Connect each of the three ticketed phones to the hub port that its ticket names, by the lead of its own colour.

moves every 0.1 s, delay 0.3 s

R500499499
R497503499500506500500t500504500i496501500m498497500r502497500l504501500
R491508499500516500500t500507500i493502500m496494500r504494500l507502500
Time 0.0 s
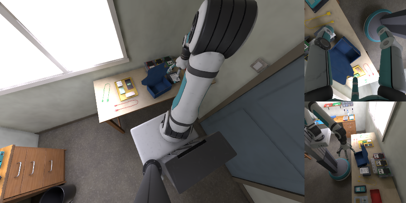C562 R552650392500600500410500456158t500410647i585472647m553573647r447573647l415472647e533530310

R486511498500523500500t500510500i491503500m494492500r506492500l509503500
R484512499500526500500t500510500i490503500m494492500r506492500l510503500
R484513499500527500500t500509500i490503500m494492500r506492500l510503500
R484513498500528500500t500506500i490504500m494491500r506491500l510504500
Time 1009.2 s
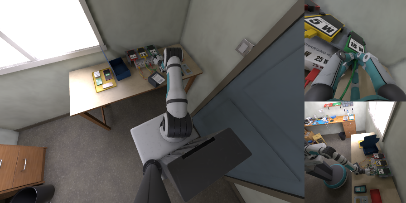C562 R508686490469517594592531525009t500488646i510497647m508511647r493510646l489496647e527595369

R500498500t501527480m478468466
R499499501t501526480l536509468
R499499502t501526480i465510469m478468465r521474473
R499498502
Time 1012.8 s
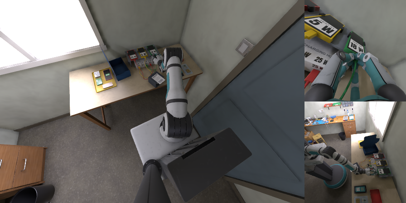C562 R508686491469517594592531525006t500489645i509498647m507510646r493508644l490497646e527595368

Rt500535469
Rt500528478i462512462m477468465r522471467l537511464
Rt500510494i484505490m491487491r509488491l515505491
R501499499t500499500i500499500m501500500r500500501l500500501
Rr499500500l499500500
Rt500500499i500500499m500500499r500500499l500500499
Rt500500499i500500499m500500499r500500498l500500498
Rt500498499i502500499m501502499r499502499l499500499
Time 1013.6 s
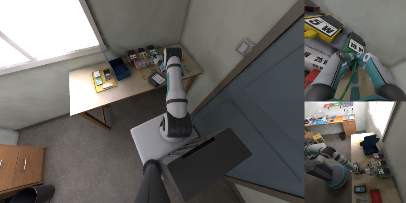C562 R508686491469517594592531525010t500487646i511497648m507512647r493509646l489497647e527595369

Rt500493500i508498499m504505500r496506500l494498500
Rt500488500i514495499m507509500r494509501l491497500
Rt500491501i511496500m505506501r495508502l491497500
Rt500496501i506497501
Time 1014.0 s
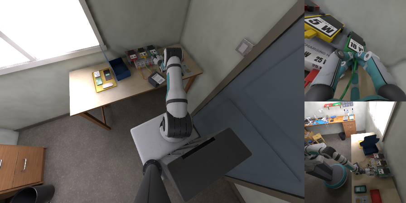C562 R508686491469518594592531525013t500485645i512497647m508513646r491511645l487496646e527595368

Rr499502501
hold
hold
hold
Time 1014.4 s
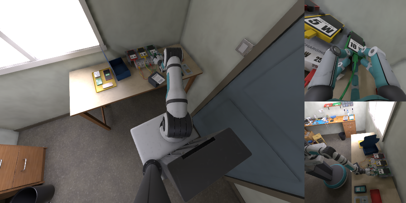C562 R508686491469517594592531525032t500476646i523492647m514520647r486519646l478493646e527595368

hold
R500498498
R501498497
R501498496
R502497495
R502496494t500498500i501500500m502501500r499502500l498499500
R503495493
R503494492
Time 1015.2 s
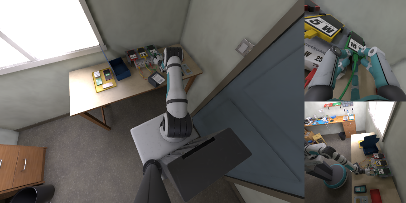C562 R508686490469518593592531525032t500476646i523492647m514520647r486519646l477493646e527594368

R504492491i501500500
R504491489
R504488489
R504487488
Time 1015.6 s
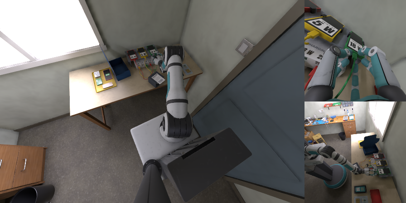C562 R509684487469518594592531525035t500474646i524492647m515521647r485521646l476492646e528590367

R504484488
R503483487
R501482487
R500482487
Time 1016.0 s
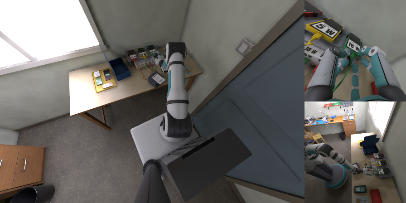C562 R511679482469518594592531524036t500474646i524492647m515521647r485521646l475492646e529583365

R499483489
R498487491
R499493494
R500497497
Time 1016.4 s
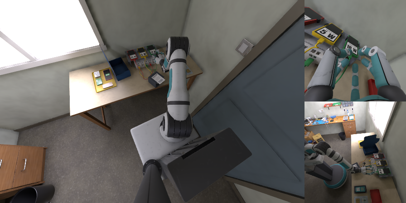C562 R511673478469518594592531524036t500474646i525492647m515521647r485521646l475492646e529577362

hold
hold
R497496499500499495500t500497500i503499500m502503500r498503500l497499500
R494493498500499489500
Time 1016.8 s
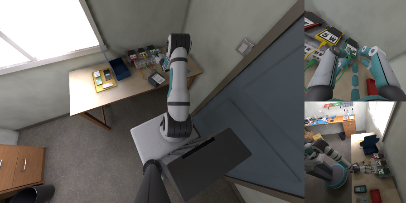C562 R511669475469518594592531524036t500474646i525492647m516521647r485521646l475492646e529573361

R492489497499499484500m501502500
R491488495498498480500
R489487494497497475500
R487488493496495470500
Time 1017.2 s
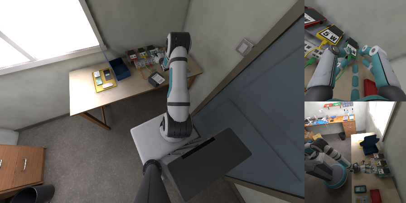C562 R509667475471522593595517525041t500471646i527491647m517523647r483523646l473492646e527569359

R487491490494492466500
R488496486492490464500
R491504482489488464500
R493514479487485465500
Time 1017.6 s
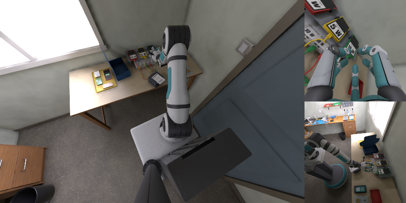C562 R504664472477539589592478533042t500471646i527491647m517523647r483524646l472491646e523560352

R495521477486483469500
R497524477485482472500
R499518483488485480500
R499509491493490489500
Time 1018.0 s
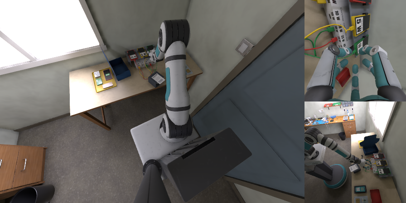C562 R501668465485561578566448554042t500471646i527491647m517523647r483524646l472491646e519555348

R499504495496493493500
R498502496497494494500
R499502497498496496500
hold
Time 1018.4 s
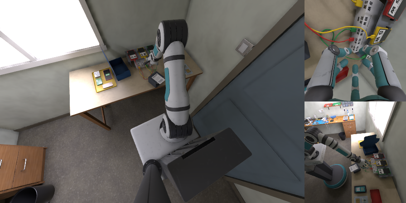C562 R500676458489575565538443573042t500471646i527491647m517523647r483524646l472491646e518555347

hold
R501499499500500500500
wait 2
R496500500498497496500
R491502501497493493500
R487503502495490490500
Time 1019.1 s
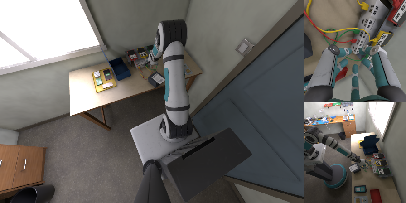C562 R500677458490577563533443575042t500471646i527491647m517523647r483524646l472491646e517555348

R485504502494488489500
R485505503493486490500
R487507502492485490500
R488508503492484491500
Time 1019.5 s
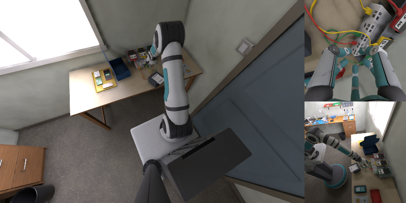C562 R495678458492582557518445581042t500471646i527491647m517523647r483524646l472491646e514558349

R489509503492484492500
R491510503492484493500
R493511503491484494500
R494512503492485496500
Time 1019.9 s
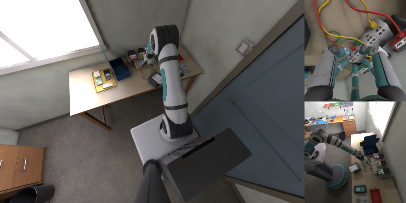C562 R490682459493589546491454588042t500471646i527491647m517523647r483524646l472491646e512564353

R496512502493485497500
R498511502493487498500
R499510502494489499500
R500507501496492500500
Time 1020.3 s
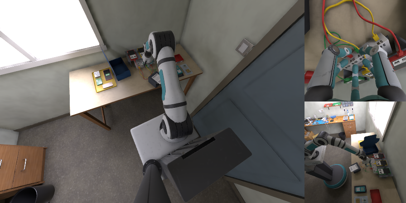C562 R486687461491594532467467588042t500471646i527491647m517523647r483524646l472491646e511572358

R501504500498495501500
hold
R500500499500499500500
hold
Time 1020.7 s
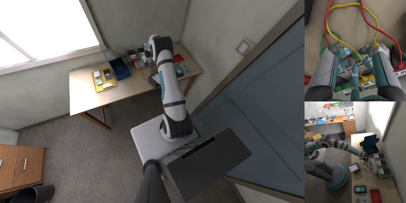C562 R485692461488597523455474585042t500471646i527491647m517523647r483524646l472491646e511577361

hold
R500500499500504500500
R499502499500508500500
R497505499500512500500
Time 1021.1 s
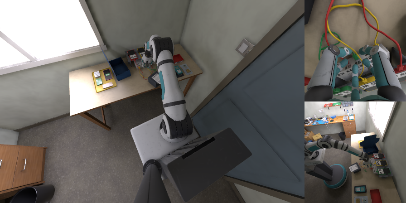C562 R485692461487597523453474584042t500471646i527491647m517523647r483524646l472491646e511578361

R496506499500515500500
R496508499500514500500
R497509500500512500500
R498509500501508500500
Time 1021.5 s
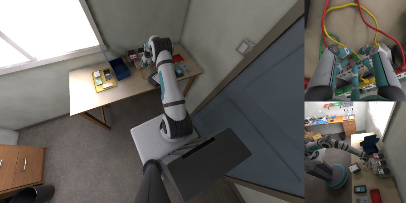C562 R484694461491597524465474590042t500471646i527491647m517523647r483524646l472491646e509579362

R499508500501504500500
R501507500
R503505501
R505504502500500500500
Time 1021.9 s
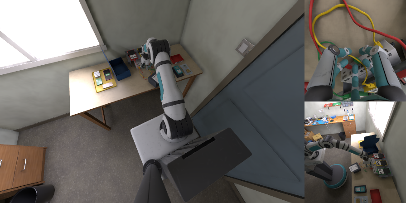C562 R483698461494597525479474594042t500471646i527491647m517523647r483524646l472491646e508582362

R506503502
R506503502
R505502502
R503503501
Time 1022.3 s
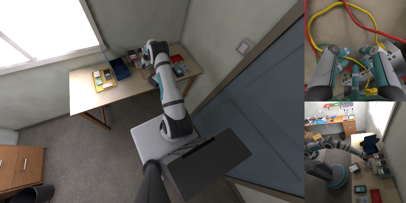C562 R484701462495597525479474594042t500471646i527491647m517523647r483524646l472491646e508584363

R501504500
R501505500
R500504500
R500503499
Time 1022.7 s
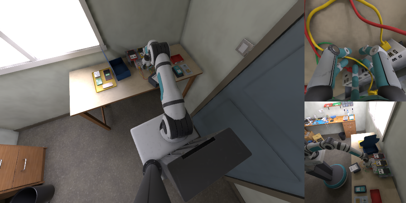C562 R486702463495597525479474594042t500471646i527491647m517523647r483524646l472491646e509586364

hold
hold
hold
R501500500500499500500r501499500
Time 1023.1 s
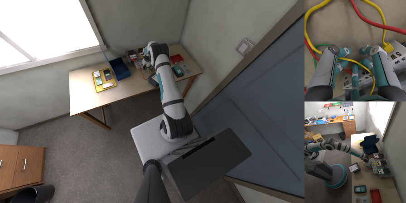C562 R486704463495597525479474594042t500471646i527491647m517523647r483524646l472491646e509587364

R502500500t500501500i498501500m499499500r500500501l501500500
R502500500500499500500t500505500i494502500m497496500r500501500l504501500
R501499501t500508500i491503500m495493500r500501500l507502500
R501498502t500511500i489503499m494491500l510503500
R500498502t500510500i494502499m494491500l511503500
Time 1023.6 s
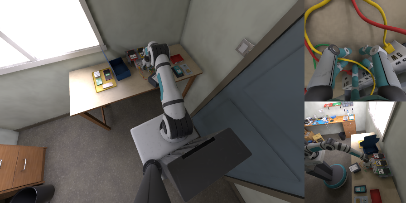C562 R486705464494597525478474594041t500472646i527492647m517523647r483524647l473491646e509588365

R500498502t500505500i494502500m496495500l505501500
R500498502t500503500m496496499l505502500
R500498502t500503499i496501498m495496497r503496498l503501498
R500499502t500506497i492502495m492493494r507491496l508503495
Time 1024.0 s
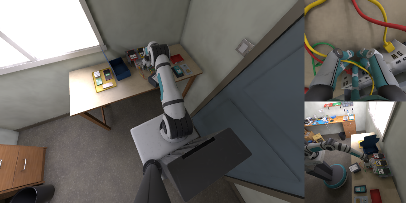C562 R486705465494597525478474594028t500483647i517495646m512515648r482524647l483494647e509589365

R501499501i494502497m493495496r506493498l506502497
R501498500t500501499i499501499m495498498r504496499l502501499
hold
hold
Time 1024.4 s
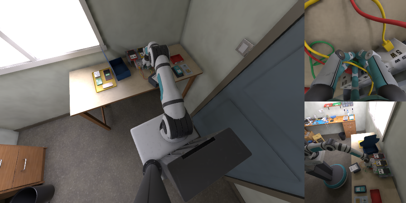C562 R486704466494597525478474594020t500488645i511496644m511510646r483521646l487495645e509590365

Rt500501500
hold
Ri499501500m494498498r504497498l502502499
R500499500t500502499i498501499m494497497l503502498
R500499501r504496498
R500498502501500501500
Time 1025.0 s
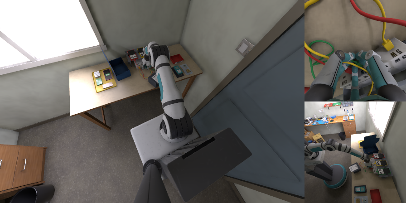C562 R486704466494597525478474594020t500488645i512496644m511510646r483521646l487495645e509590365

R500498502i498501499
R500498502501500500500t500502499i497502499m493497497r505496498l504502498
R500498502t500503498i495502498m492496496r506495497l506503497
R500498503501500500500t500504498i494503497m491495496r507495497l507503497
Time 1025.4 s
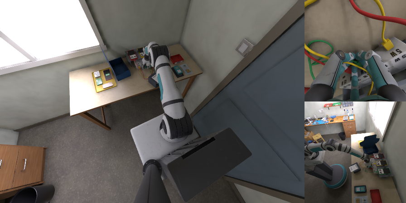C562 R485704467494596526478473594018t500488645i511496644m511509645r483519646l488495645e509590365

Rt500505497i493503496m491494495r508494496l508504496
R500498502t500506497i492504495m490494494r508494495l509504495
Rt500507496i491504494m489494493r509493495l509505494
hold
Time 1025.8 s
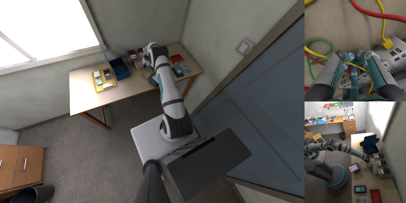C562 R485704467494596526478473594016t500488645i510495644m511507645r484517645l489495645e509591366

Rt500506497i492504495m489494494r508494496
Rt500507496i491505494m488493493r509493495l510505494
R499498502t500508496i490505493m487492492r510492494l511506493
R499497503i489505493
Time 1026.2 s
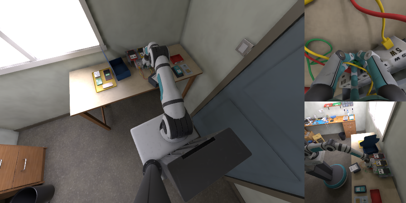C562 R485704467494596526478473594015t500489644i510495644m511506645r484516644l490495644e509591366

R499497504501500501500
R499497504502500501500m487492492
R499497505m487492492
R499497505t500508495l511506493
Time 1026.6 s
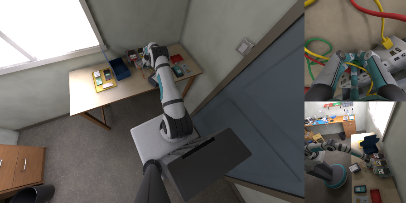C562 R485704468494596526478473594014t500490645i509495644m511506645r484514644l490495644e509591366

R499496505
R499496505502500500500
R498496506
hold
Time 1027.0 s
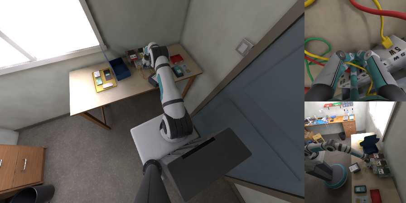C562 R485704468493596527478472594013t500489645i509494644m511505644r484513644l490495644e509591366

R499496505
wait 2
R498496506
hold
R498495507
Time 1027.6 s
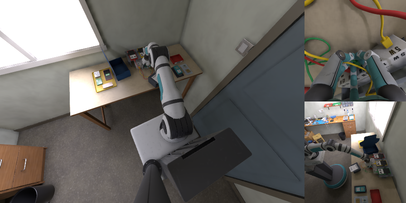C562 R485704469493596528478471593013t500489645i509494644m511504644r484512643l490495644e508591366

R498495508
hold
R497495508
hold
Rt500510495
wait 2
R498495507t500509495i490507494m488496494r510498497l510506494
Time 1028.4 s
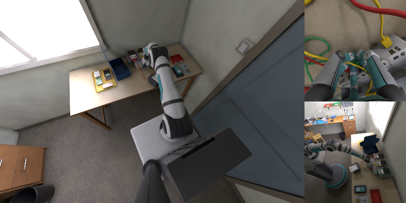C562 R484704469493596528478471593013t500488645i509493644m511503644r484511643l490494644e508592367

R499496505t500508496i491507495m489497495r509499498l509506495
R499496503500500500500i492507495l508506495
R500497502m489497495r508499497
R500497501t500507496i492506495m489497495r508499497l508505495
R501498499499500500500t500506497i494505496m490498496r507500498l506504496
R501498498
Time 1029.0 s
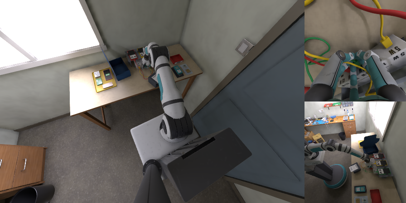C562 R485704469493596528478471593013t500488646i510493645m511504644r484512644l490494645e508591366

R502499497l507504496
R502499496499500499500i493505496
R502499495t500504498i495504497m491497496r507499498l506502497
R502500494t500503499i497503498m492498497r505499499l504501498
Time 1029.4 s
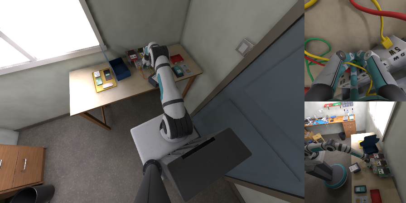C562 R485704468493596527478472594014t500489645i510495645m511506645r484514644l489496645e509590365

R503500493499500500500t500503498i496503497r506498498l505500497
Ri495502497m491495496l506500497
Rt500503498
Ri495501498l505500497
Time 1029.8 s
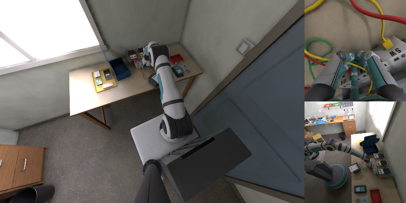C562 R486704466494596526478473594017t500490645i510497645m512509647r484518646l489498645e509589365

Rt500504498i494502497m490493494r507494496l506500496
hold
R501500498l506500497
Rt500503498i495501497l505500497
R501500499t500497500i501499499m494498496r505498498l500498499
Rt500487502i511496502m501507499r501503500l490495501
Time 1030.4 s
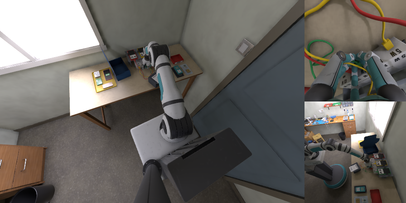C562 R486704466494596526478473594016t500491645i510497644m512509647r484518646l490498645e509589365

Rt500481502i518494502m506514500r499506501l483493502
R500499499t500484501m506515500r498506501l483494502
Rm505514500r498506500l489496501
R499498501500500500500m505515502r499503500
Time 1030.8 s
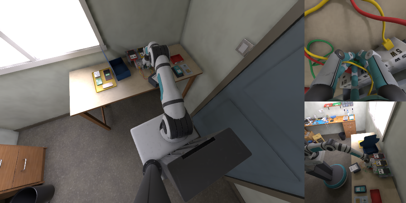C562 R486704466494597525478474594024t500483646i515495645m513511646r484519646l485495645e509590365

Rm506516503r500501500
Rm506517504
Rm507518504r500499500
R498497502i501500500m507519505
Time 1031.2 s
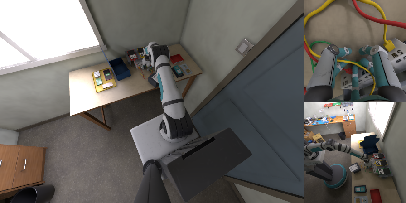C562 R486704466494597525478474594039t500471646i528491646m515517643r482525646l472491646e509590366

R498497501m508520505
R498497501m508521505l499500501
R499497500m509520505
R499497500m509519504
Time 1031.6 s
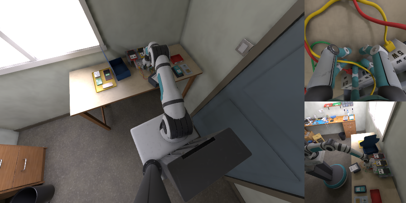C562 R486705465494597525477474594041t500471646i528491646m515520644r482524646l472491646e509589366

R499497499m509518504
R499496499m508516503
R499495499l501500499
R499493498m506511501
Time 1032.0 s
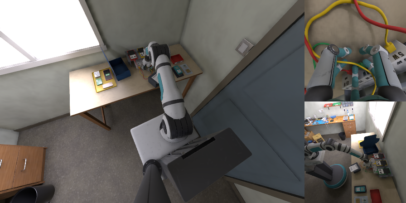C562 R486705464494597525478474594045t500471646i529491646m518527647r482524646l471491647e509588365

R499491498m505508501
R499490498m503506501
R497491498m501503500
R496492497m500501500
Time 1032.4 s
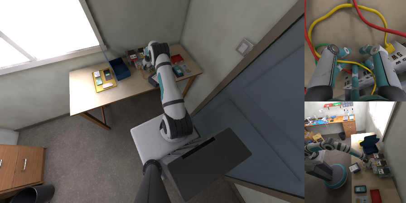C562 R487703463494597525478474594050t500471646i529491646m522533649r482524646l472491646e509586364

R495494496m499498499
R496493495m496492498
R497490495500499500500m496491498
R499486496500498500500m496492498l500499500
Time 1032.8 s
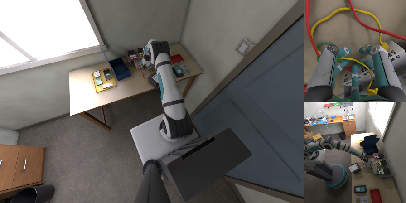C562 R485701462494597525478474594051t500471646i529491646m522534649r482524646l472491646e509583363

R501482496500497500500
R502479495500496500500
R499475493500493500500m500499500
R495473491500491500500
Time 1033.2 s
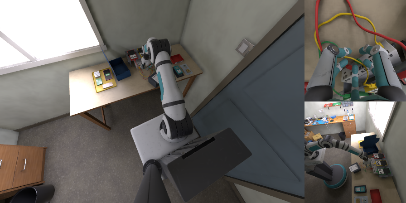C562 R484695460493597525475474593044t500471646i529491646m518525646r482524646l472491646e509579361

R488474490500489498500
R481478489501488497500
R474485488502489496500
R470491488502490496500
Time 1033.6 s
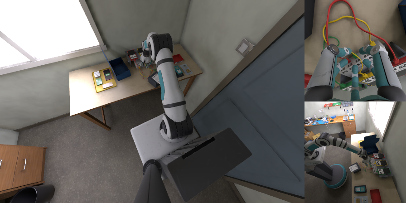C562 R481685457491597525463474589044t500471646i529491646m518524646r482524646l472490646e508571357

R471498490502491496500
R476502493502493497500
R482505495502495497500
R489505497502496498500
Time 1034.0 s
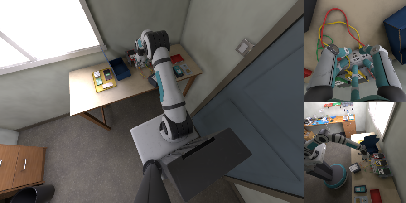C562 R470681453493596526448474582044t500471646i529491646m518524646r482524646l472490646e503568354

R495503498
R499501499
hold
hold
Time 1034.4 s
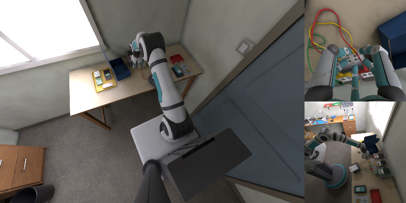C562 R464683451495596528443474578044t500471646i529491646m518524646r482524646l472490646e500569353

hold
hold
R502499499
R503499500
R502499500
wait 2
